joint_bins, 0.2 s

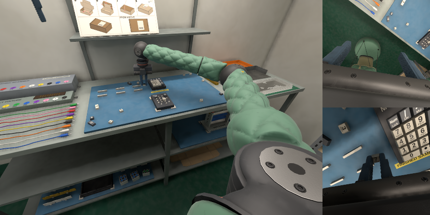R joints 81 61 -74 91 85 -98 67, 823 -487 50, 0 0 -100, -61 -79 0, 17. L joints 125 25 -88 97 -56 102 -104, 641 -26 436, 0 0 -100, 0 -100 0, 110. Torso joints 485. Base. Camera 130 -59 459, 62 -51 -60, -64 -77 0

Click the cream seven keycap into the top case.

130 138 127 152 134 127 129 28 128 128 128 128 128 128 128 255 129 128 128 128
